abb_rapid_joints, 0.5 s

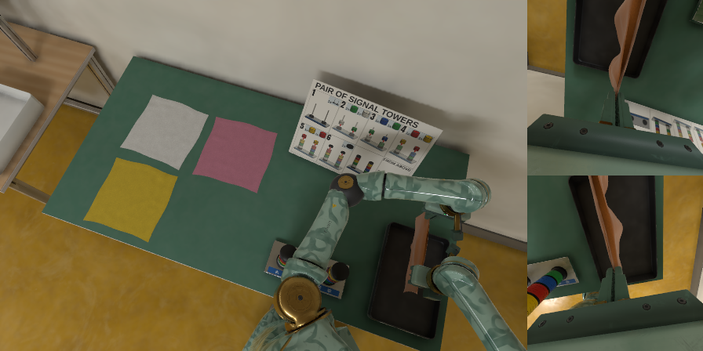R joints 128 -11 -104 79 146 -93 66, 427 122 999, 1 0 -100, 71 -70 1, 2. L joints 97 40 -69 83 136 -138 -41, 573 264 996, 0 0 -100, -71 71 0, 3. Torso joints 252. Base. Camera 18 264 2005, 16 32 -94, 89 -45 0
T_ROB_R: MoveAbsJ [127.6,-10.5,-104.4,79.4,146.3,-92.6,65.7], vmax, fine, tool0;
T_ROB_R: g_MoveTo 2.2;
T_ROB_L: MoveAbsJ [96.8,40.4,-68.6,83.3,136.5,-137.9,-41.3], vmax, fine, tool0;
T_ROB_L: g_MoveTo 3.1;
Set_torso [251.6];
Set_base [0.0,0.0,0.0];

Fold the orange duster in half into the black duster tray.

T_ROB_R: MoveAbsJ [127.7,-10.6,-104.5,79.4,146.5,-92.7,65.8], vmax, fine, tool0;
T_ROB_L: MoveAbsJ [96.8,40.4,-68.6,83.4,136.4,-138.0,-41.3], vmax, fine, tool0;
T_ROB_L: g_MoveTo 0.0;
Set_base [0.0,0.1,0.0];
